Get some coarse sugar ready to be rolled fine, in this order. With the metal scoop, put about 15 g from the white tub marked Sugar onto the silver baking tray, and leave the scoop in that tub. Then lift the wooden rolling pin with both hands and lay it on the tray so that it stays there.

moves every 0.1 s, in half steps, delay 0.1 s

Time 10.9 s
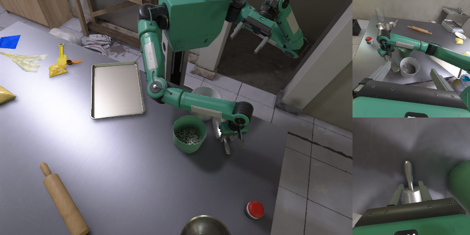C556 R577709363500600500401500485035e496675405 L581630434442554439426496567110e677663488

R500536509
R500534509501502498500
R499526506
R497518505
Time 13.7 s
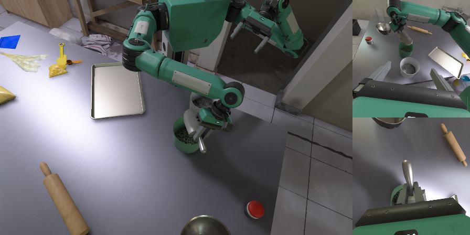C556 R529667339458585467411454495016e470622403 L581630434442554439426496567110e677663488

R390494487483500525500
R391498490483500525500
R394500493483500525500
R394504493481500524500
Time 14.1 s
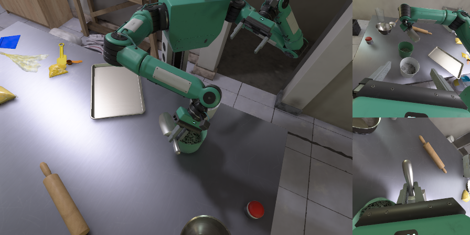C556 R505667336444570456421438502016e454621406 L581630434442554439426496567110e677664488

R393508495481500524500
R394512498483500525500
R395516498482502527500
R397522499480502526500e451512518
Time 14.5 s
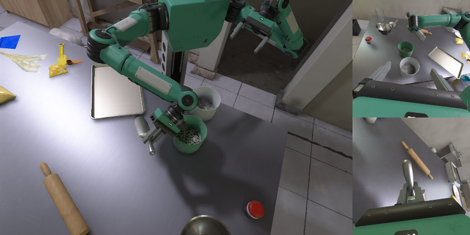C556 R481670335432551448434425512016e439623410 L581630434442554439426496567110e677664488

R402528499480500526500e453516517
R405534501482500527500e459520515
R409544503483500525500
R412548505483500525500
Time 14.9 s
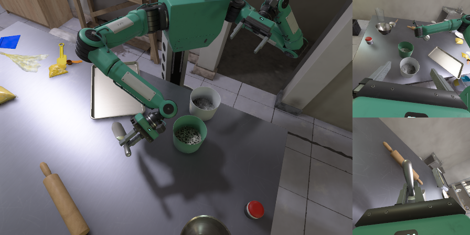C556 R460678334424529442450417523016e429627414 L581630434442554439426496567110e677664488

R417550505483500525500e471542508
R437550504485500521500
R458548503487500516500
R477540502492500512500
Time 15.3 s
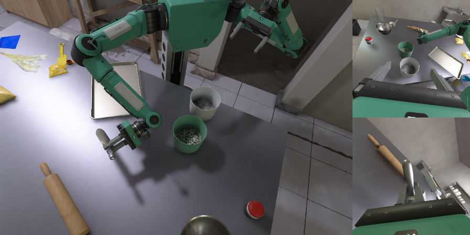C556 R445690334421510439463413533016e425635415 L581630434442554439426496567110e677664488

R488530501495500506500
R496514503
R500502504499500502500
hold
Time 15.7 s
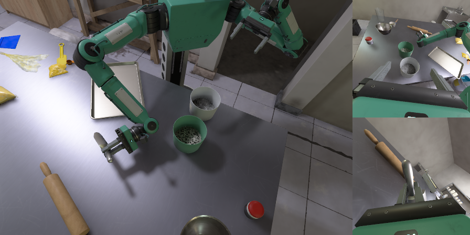C556 R444694334421506439466413536016e426638414 L581630434442554439426496567110e677664488

R501498503
hold
hold
R501498503499500497524
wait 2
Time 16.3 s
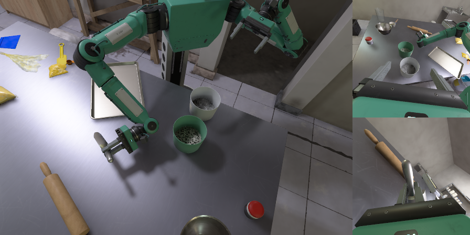C556 R444695334421506439466413535035e425638414 L581630434442554439426496567110e677664488

hold
R502498501503500504514
R503498499510500507500
R508502497518498509527
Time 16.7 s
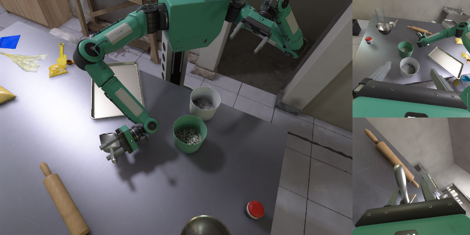C556 R444695334421506439467412534054e426638413 L581630434442554439426496567110e677664488

R513504493525498513500
R513506491530498515524
R511506492534496513500
R506506492534496504511
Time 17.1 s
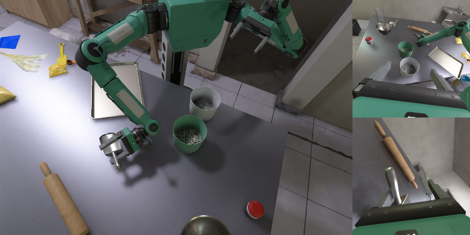C556 R446697332421511440476404514099e429636412 L581630434442554439426496567110e677664488

R501508489532496494500
R496508489531496487500
R494508490531498482500e485502508
R492508489531498480500e478508511
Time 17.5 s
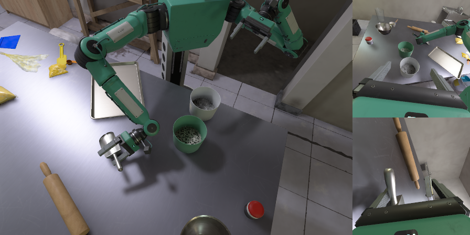C556 R446699329424530442471405489110e426635414 L581630434442554439426496567110e677664488

R491510491527498478500e481506511
R491510491526498475500
R493510492524498474500
R492508494523498472500
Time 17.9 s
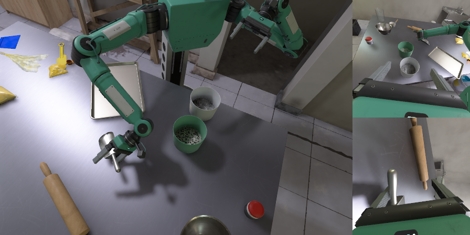C556 R444702326432554450455416469110e422635416 L581630434442554439426496567110e677664488

R489508495522498471500
R489508495522500471500
R490508497522500471500
R493508496522500471500
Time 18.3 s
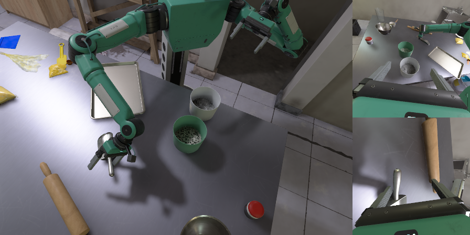C556 R442704324447576462439435455110e418636419 L581630434442554439426496567110e677664488

R495508497521500472500
R499502502521500472490
R507494508522500471500
R521484520522500471486
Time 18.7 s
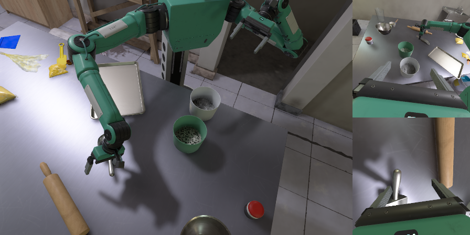C556 R441706324466591476427458446100e418638419 L581630434442554439426496567110e677664488

R536474530521500472500
R542470532518500473492
R535474529514500480500
R523482521508500488500
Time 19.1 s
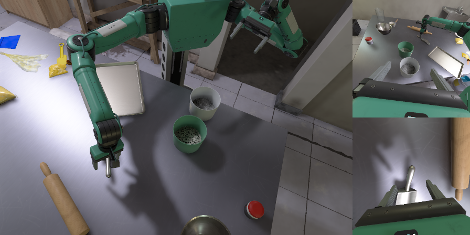C556 R448701329485598490421482441080e417637420 L581630434442554439426496567110e677664488

R512490508504500496500
R503496504
R501498503500500500500
hold
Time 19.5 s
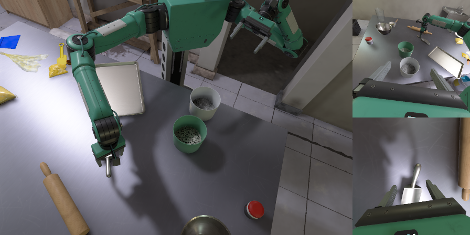C556 R451700331489599493421487441080e417637419 L581630434442554439426496567110e677664488

hold
hold
hold
hold
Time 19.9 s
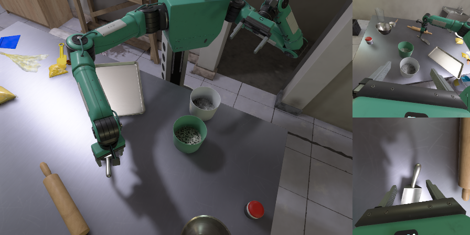C556 R450700331489599493421487441080e417637419 L581630434442554439426496567110e677664488

R504498504
hold
hold
R501496503
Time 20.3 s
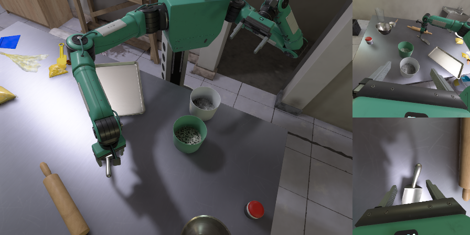C556 R451700331489599493421487441080e417637419 L581630434442554439426496567110e677664488

hold
hold
R498496504501508498500
R494496504504514497500e510496494
R488494505507522495500
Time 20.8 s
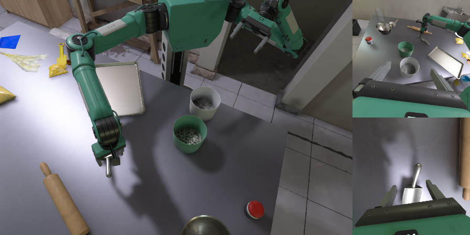C556 R450700331489599494418488444080e418637419 L581630434442554439426496567110e677664488

R486492506510530494492
R486492506511532492500
R487498504510532494473
R488522496507528495500
